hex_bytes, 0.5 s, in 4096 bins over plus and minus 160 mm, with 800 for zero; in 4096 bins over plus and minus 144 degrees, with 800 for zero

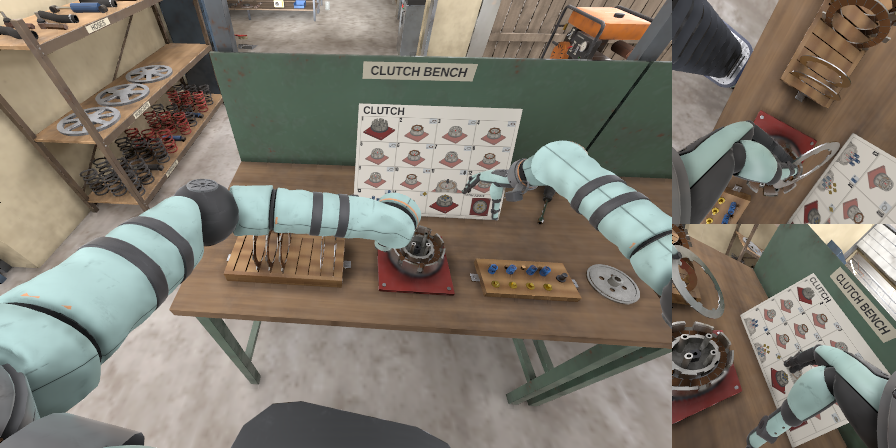R 349 486 512, 0 100 0, -39 0 92, 81, tips 13 -10 103, 18 89 104, 3 90 105. L 117 501 454, 25 35 90, 9 -94 34, 0, tips 13 -36 105, 15 -45 105, 6 -38 52. Base. Head 11 47. Camera 703, 0 74 67, 100 0 0

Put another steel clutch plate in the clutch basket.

8008008008008008000008008008008008008008008008005FC6758D172A6C8841FFF800800800800800800800800800800800800800800
